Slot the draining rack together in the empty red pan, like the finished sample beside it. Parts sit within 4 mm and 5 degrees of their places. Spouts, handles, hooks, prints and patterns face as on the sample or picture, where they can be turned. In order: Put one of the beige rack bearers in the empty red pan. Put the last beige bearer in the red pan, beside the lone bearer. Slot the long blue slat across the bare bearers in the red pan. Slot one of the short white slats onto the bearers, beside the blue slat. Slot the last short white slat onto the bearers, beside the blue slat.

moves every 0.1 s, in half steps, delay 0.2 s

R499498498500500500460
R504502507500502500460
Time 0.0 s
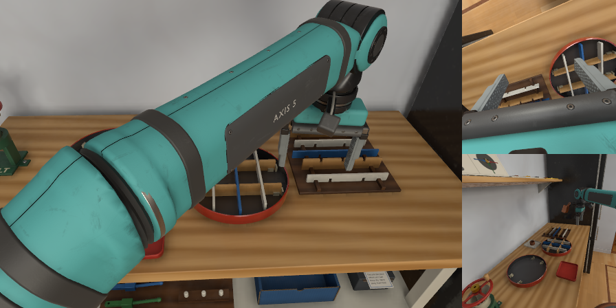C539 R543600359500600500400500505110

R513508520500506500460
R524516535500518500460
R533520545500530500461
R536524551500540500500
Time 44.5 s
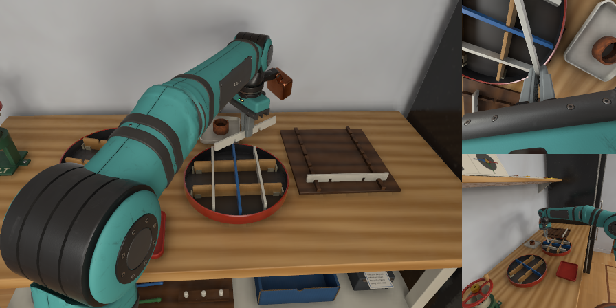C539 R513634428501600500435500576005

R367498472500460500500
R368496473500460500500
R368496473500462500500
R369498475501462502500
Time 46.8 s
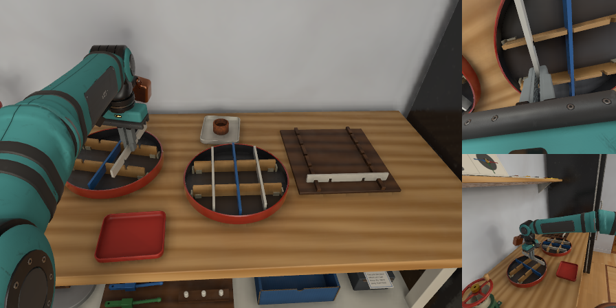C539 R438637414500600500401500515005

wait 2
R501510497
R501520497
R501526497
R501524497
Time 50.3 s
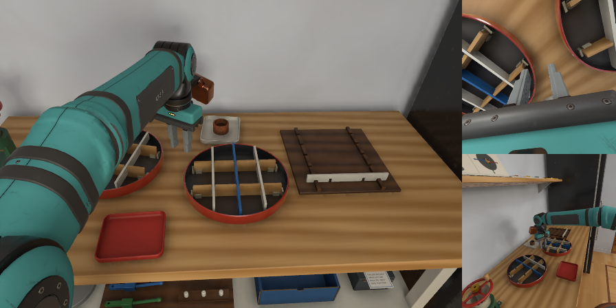C539 R475633411499600500412499547030

R631504487501536497500
R631502487499538498500
R631502487499538498500
R632502489499538498500
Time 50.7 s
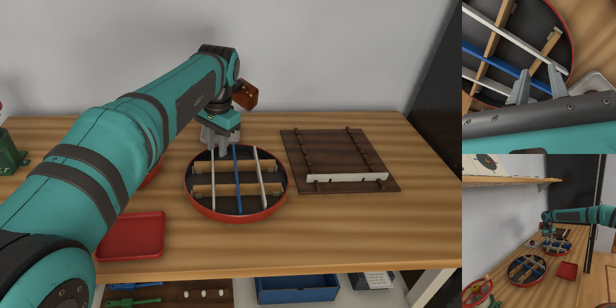C539 R499634409500600500424499565030

R632504489499538498500
R630502490499538498500
R629504488499538498500
R629502488501536497500
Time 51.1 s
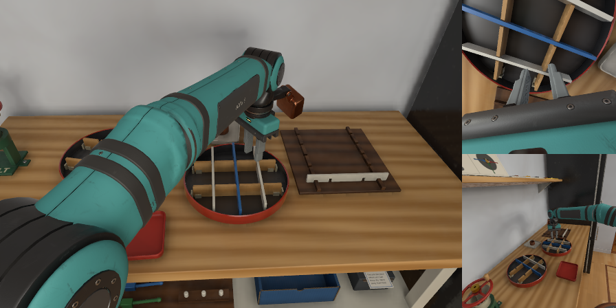C539 R522635407500600500442500581030

R631502487501536497500
R629500488502536499500
R629502488500538500500
R629502488499538498500
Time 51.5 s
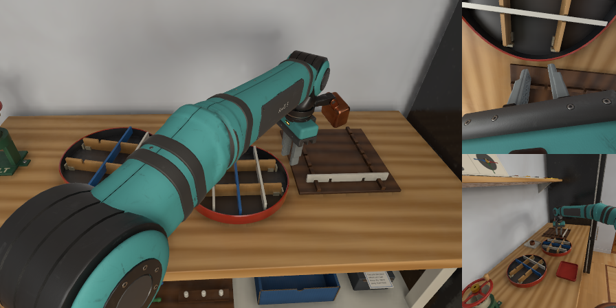C539 R546635405500600500462500593030

R623502490499534498500
R610500491499526498500
R586500491499518498500
R561500493
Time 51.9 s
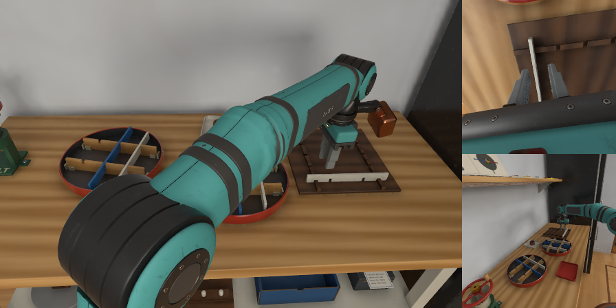C539 R569636404500600500484500599030

R536498494
hold
R503496498502500499500
hold
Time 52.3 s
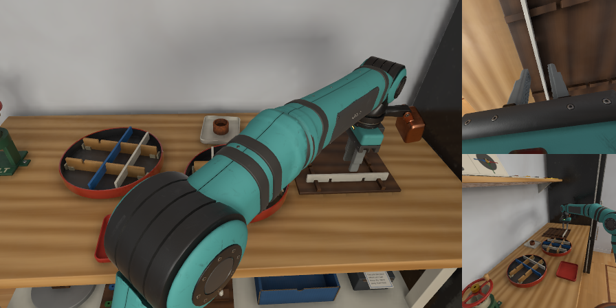C539 R582637403500600499492501600030

hold
hold
hold
hold
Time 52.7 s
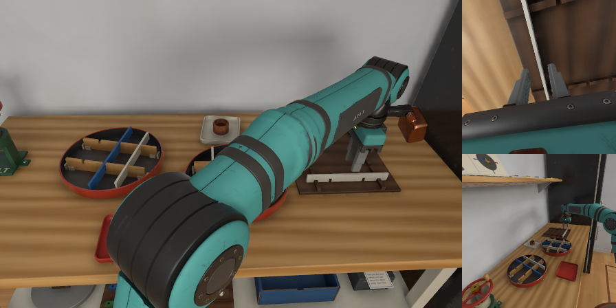C539 R583637402500600500492500600030

R496496498
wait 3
R497514499
R497532499
R497552499
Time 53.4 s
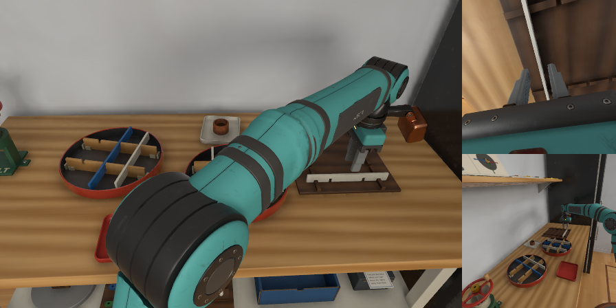C539 R582637402500600500492500600030

R497556499500500500486
R496548498
R498532497
R498514497
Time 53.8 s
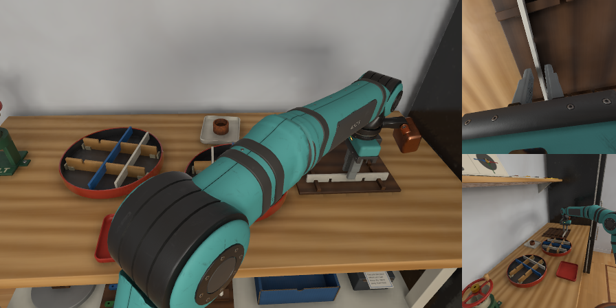C539 R582646403500600500492500600016

hold
hold
R499498498500500500484
hold
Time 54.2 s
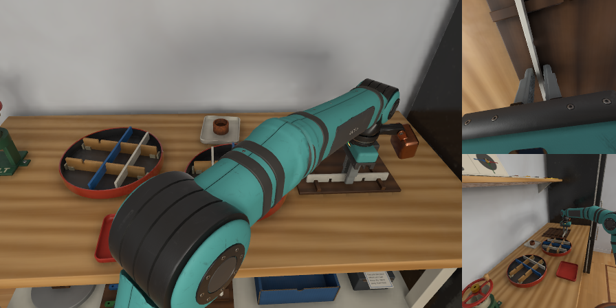C539 R582649402500600500492500600016

hold
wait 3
R497482499
R494462499
R486432500
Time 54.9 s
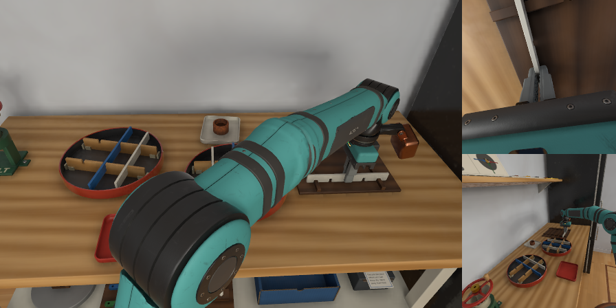C539 R582649402500600500492500600005

R469416500
R434426503500494500500
R398448507500486500500
R373474511500478500500
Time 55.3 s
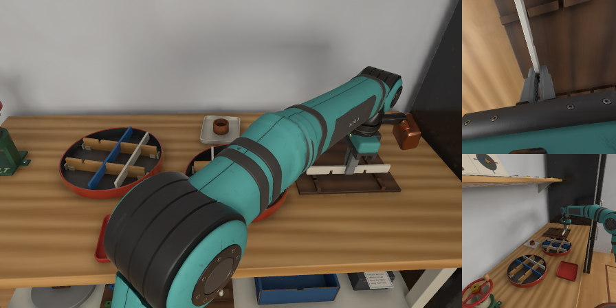C539 R580640403500600500492500600005

R363486510500472500500
R361496511501468502500
R361498511501466502500
R361498511501466502500
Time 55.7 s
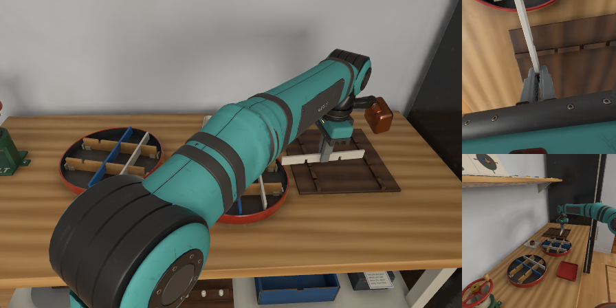C539 R560634405501600500481500598005

R361496511500466500500
R363496510500468500500
R363496510501468502500
R361498511501468502500
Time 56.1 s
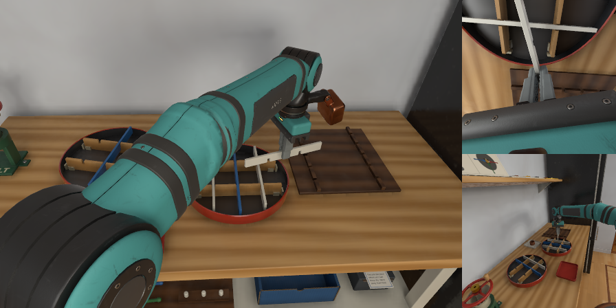C539 R536634407501600500461500592005

R361496511501466502500
R361498511501466502500
R361496511501466502500
R361498511501468502500
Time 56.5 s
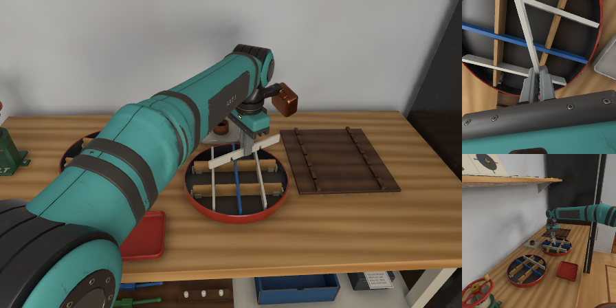C539 R511634409501600500443501582005

R361498511501468502500
R361498511501468502500
R361496511501466502500
R361496511498466501500
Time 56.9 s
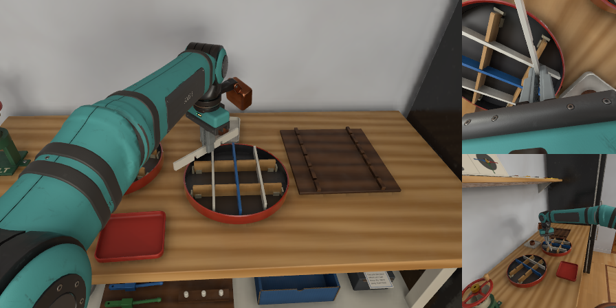C539 R487634411501600500427500569005

R362498513498466501500
R362498513499466503500
R362498513501468502500
R361498511501468502500
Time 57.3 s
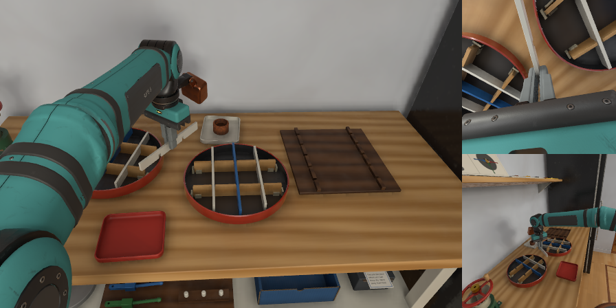C539 R462633413501600500414501552005

R361498511501468502500
R362498513501466502500
R365498513501468502500
R375502511501474502500
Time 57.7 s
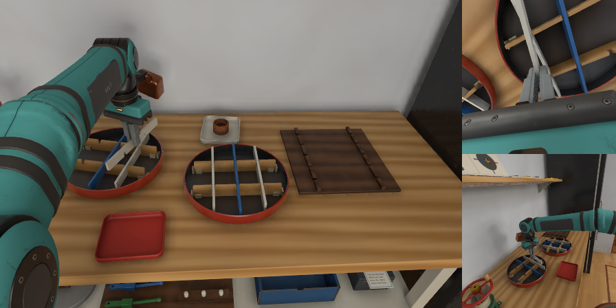C539 R438634415501600500406501533005

R390508509499482503500
R422514506
R449518506
R478512502
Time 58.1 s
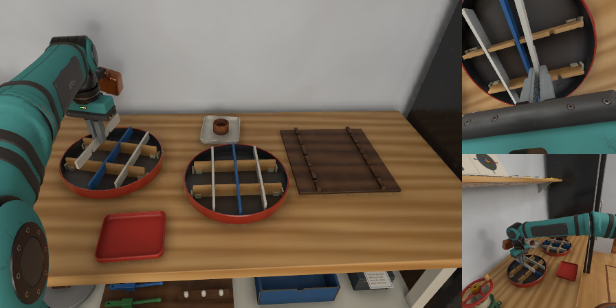C539 R415634417501600500401501517005

hold
hold
hold
R502498499
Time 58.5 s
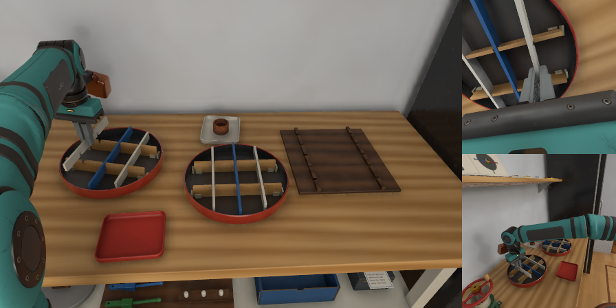C539 R408637418500600500401500515005

hold
R504498500
hold
hold
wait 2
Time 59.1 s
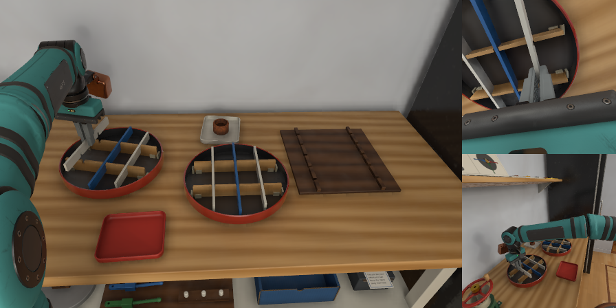C539 R409637418500600500401500516005

R502510496502498499500
R502520496
R502526496
R501522497500500500500
R502520499
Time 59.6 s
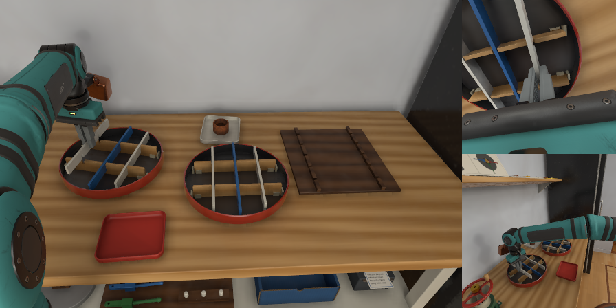C539 R409640418500600500401500515005

R502520499
R502522499
R501522497
R501522497
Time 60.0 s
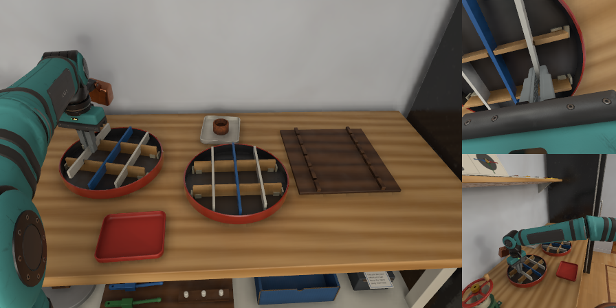C539 R409643418500600500401500515005

R501522497
hold
hold
hold
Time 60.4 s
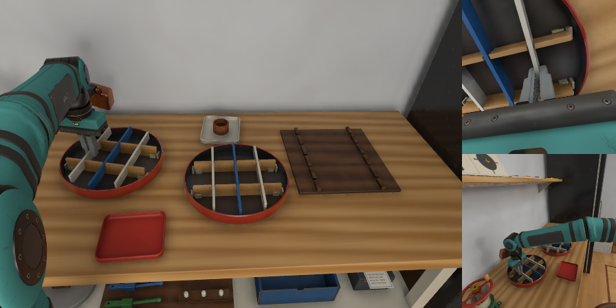C539 R409647418500600500401500515006

R502504499500500500525
hold
hold
R501498497
R501494497
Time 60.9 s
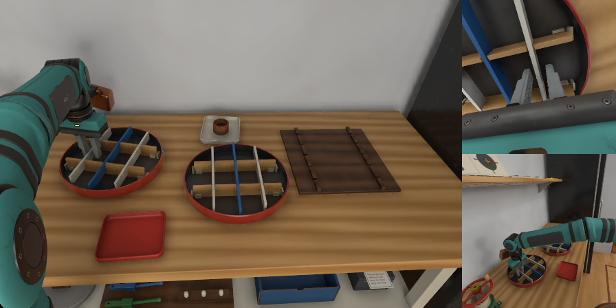C539 R409648418500600500401500515031

R501480497
R502460496
R503428493
R504404488
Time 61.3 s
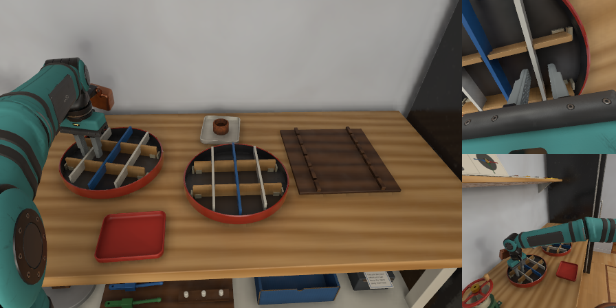C539 R409646418500600500401500515030

R510390470
R514388451
R519402439
R518420437
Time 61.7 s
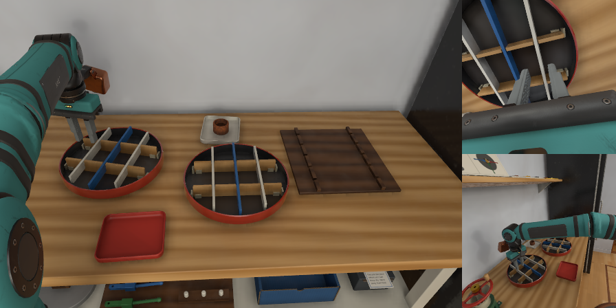C539 R410630415500600500401500515030

R516444450
R512462462
R506480480
R504490491
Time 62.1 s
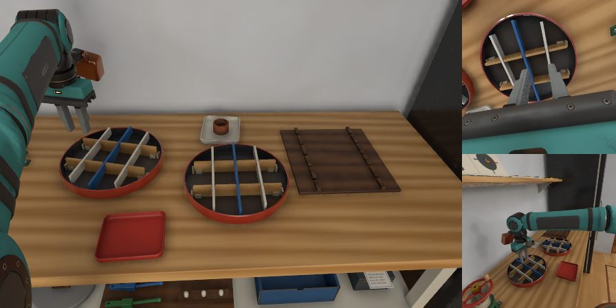C539 R412617405500600501401500515030

hold
hold
hold
hold
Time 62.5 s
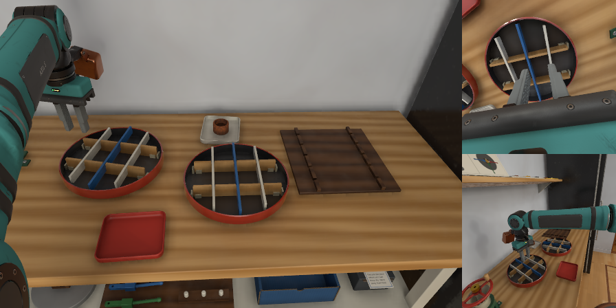C539 R413615404500600500401500515030

hold
hold
hold
hold
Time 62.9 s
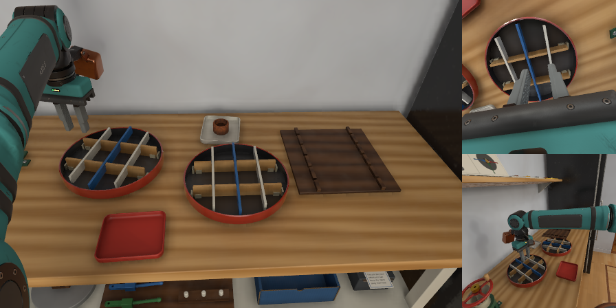C539 R413615404500600500401500515030

hold
hold
hold
hold
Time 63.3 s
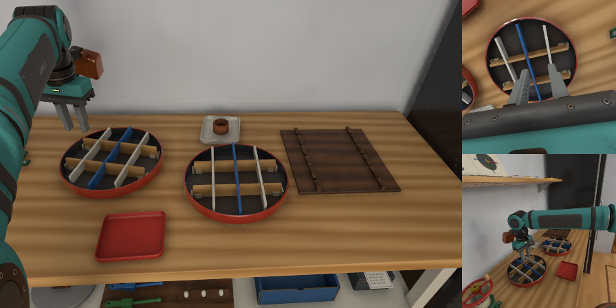C539 R413615404500600500401500515030

done
